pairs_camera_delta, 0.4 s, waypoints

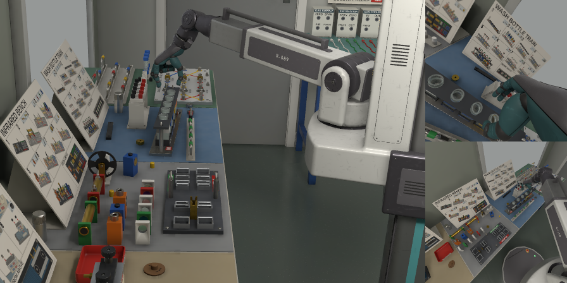R -151 -202 2235, 10 91 40, -99 5 13, 52, tips 16 14 122, 24 81 123, 7 81 123, -8 31 78, -18 32 70. Base. Camera 849, 3 -92 -38

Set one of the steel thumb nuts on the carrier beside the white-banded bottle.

position x=+30 y=-33 z=+62 rotation rx=+0.5 ry=+22.4 rz=+12.5 grip=-11 thumb thumb_x=+0 thumb_y=+4 thumb_z=+0 index index_x=+0 index_y=-7 index_z=+0 middle middle_x=+0 middle_y=-7 middle_z=+0 ring ring_x=+0 ring_y=+0 ring_z=-1 little little_x=+0 little_y=+0 little_z=+0 | base forward=+0 left=+0 turn_left=+0.0
